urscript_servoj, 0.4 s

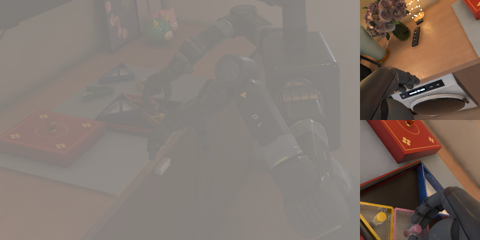R joints 104 75 -103 135 -131 63 -116, 436 -259 65, 4 -1 -100, 99 12 3, 17, tips 15 31 124, 24 62 125, 6 63 125, -10 41 57, -22 42 52. L joints 0 77 56 136 90 -103 35, 325 377 242, 0 0 -100, -100 0 0, 96, tips 15 12 123, 21 -106 124, 4 -106 125, -13 -107 122, -28 -104 102. Torso joints 181. Base. Camera 281 1496 837, 4 -91 -42, -100 -6 4
servoj([1.8072, 1.3122, -1.7894, 2.3577, -2.2777, 1.0986, -2.0306]) # right
rq_move(210) # right
set_thumb([0.015, 0.031, 0.124]) # right
set_index([0.024, 0.062, 0.125]) # right
set_middle([0.006, 0.063, 0.125]) # right
set_ring([-0.010, 0.041, 0.057]) # right
set_little([-0.022, 0.042, 0.052]) # right
servoj([0.0030, 1.3418, 0.9795, 2.3674, 1.5730, -1.7932, 0.6181]) # left
rq_move(0) # left
set_thumb([0.015, 0.012, 0.123]) # left
set_index([0.021, -0.106, 0.124]) # left
set_middle([0.004, -0.106, 0.125]) # left
set_ring([-0.013, -0.107, 0.122]) # left
set_little([-0.028, -0.104, 0.102]) # left
set_torso([0.181])
set_base([0.000, 0.000, 0.0000])

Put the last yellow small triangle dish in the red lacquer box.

servoj([1.8633, 1.4197, -1.7217, 2.2794, -2.1264, 1.1174, -2.1752]) # right
rq_move(183) # right
set_thumb([0.015, 0.026, 0.124]) # right
set_index([0.024, 0.068, 0.125]) # right
set_middle([0.006, 0.068, 0.125]) # right
set_ring([-0.010, 0.040, 0.062]) # right
set_little([-0.021, 0.039, 0.059]) # right
set_base([0.000, 0.000, -0.0001])
